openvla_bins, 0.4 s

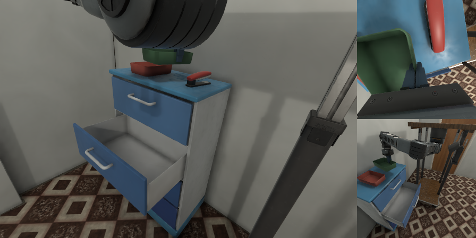R -2 -258 685, -15 85 51, 60 49 -64, 7. Camera 1102, 9 -89 -45

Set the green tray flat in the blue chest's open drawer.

81 138 99 123 179 155 1
